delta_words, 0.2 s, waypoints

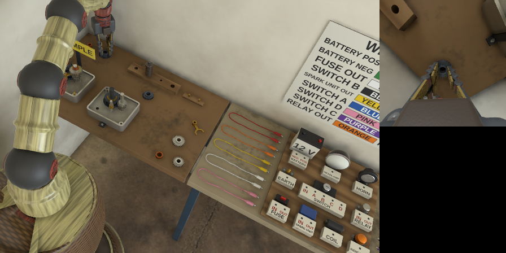R -211 1140 1192, 1 100 0, -89 1 -46, 25. Base. Camera 1169, 13 81 57, 99 -16 0

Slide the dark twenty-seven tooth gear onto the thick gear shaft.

R right 6 up 12 near 1 close 24 B500500500
